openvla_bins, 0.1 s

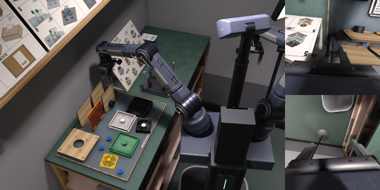R 579 -184 1668, 7 71 70, -99 -6 15, 110. L -201 -102 1852, 8 71 70, -40 66 -63, 36. Base. Camera 1345, -7 -71 -70

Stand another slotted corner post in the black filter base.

128 128 128 128 128 128 255 128 130 130 128 128 128 82 128 128 128
